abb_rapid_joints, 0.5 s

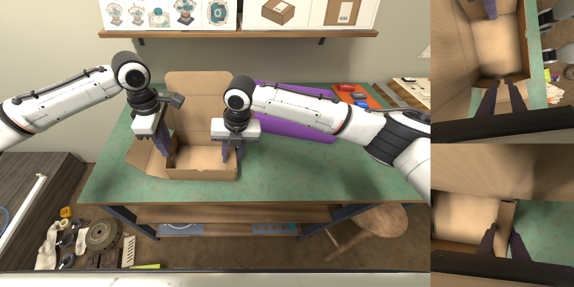R joints 72 20 -81 90 73 -92 71, 460 -54 34, 0 0 -100, -4 -100 0, 32. L joints 71 37 -72 99 78 -96 -33, 469 154 81, 1 -5 -100, -100 4 -1, 28. Torso joints 352. Base. Head 0 52. Camera 145 0 514, 62 0 -78, 0 -100 0
T_ROB_R: MoveAbsJ [71.7,19.8,-81.2,90.3,73.0,-92.2,71.1], vmax, fine, tool0;
T_ROB_R: g_MoveTo 32.3;
T_ROB_L: MoveAbsJ [71.5,36.9,-72.2,99.1,77.7,-95.6,-33.4], vmax, fine, tool0;
T_ROB_L: g_MoveTo 28.2;
Set_torso [352.0];
Set_base [0.0,0.0,0.0];
Set_head [-0.1,51.7];

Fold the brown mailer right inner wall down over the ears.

T_ROB_R: MoveAbsJ [71.8,19.6,-81.2,89.9,73.0,-92.3,71.0], vmax, fine, tool0;
T_ROB_R: g_MoveTo 20.5;
T_ROB_L: MoveAbsJ [71.0,37.0,-72.5,98.8,77.5,-95.3,-33.6], vmax, fine, tool0;
T_ROB_L: g_MoveTo 28.5;
